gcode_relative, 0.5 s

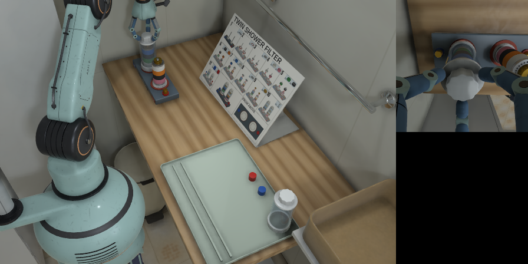R 489 -339 1039, 0 0 -100, -92 39 0, 50, tips 0 -33 147, 29 16 147, -29 17 147. Base. Camera -811 -107 1950, 63 -22 -75, -32 -95 1

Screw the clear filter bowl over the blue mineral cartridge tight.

G91 G1 X0.4 Y0.7 Z-0.6 A-0.1 B0.0 C40.6 S49.6
M100 (middle) 0.9 0.4 0.1
